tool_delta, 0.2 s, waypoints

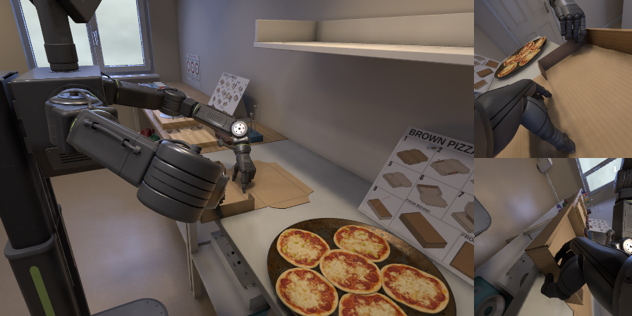R -56 492 722, 33 93 15, -40 0 92, 12, tips 14 22 90, 14 57 91, 5 37 62, -8 33 55, -18 33 50. L 9 509 921, -18 98 -8, -40 0 91, 61, tips 13 12 103, 13 -86 105, 5 -37 62, -8 -33 56, -18 -33 50. Base. Camera 1380, 0 40 92, 100 0 0

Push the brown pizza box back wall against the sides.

R501500505500500500501t500500500i500500500m500500500r500500500l500500500 L498502512500500500501t500498501i500496499m500500500r500500500l500500500 B500500500
